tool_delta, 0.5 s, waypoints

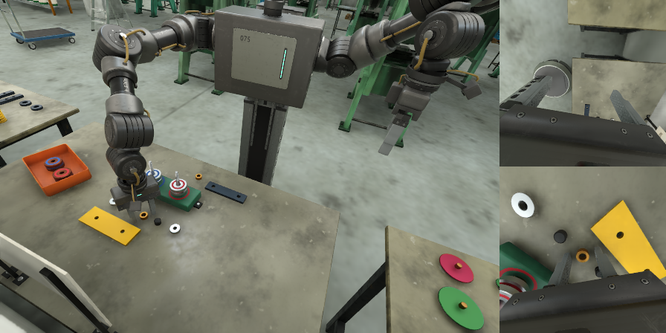R -258 599 445, 0 100 0, -81 0 -59, 44. L 348 274 459, 0 100 0, -54 0 -84, 110. Base. Camera 612, 6 65 76, 100 -10 0

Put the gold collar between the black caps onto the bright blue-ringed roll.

R500499500500500500460 L500500500 B500500500
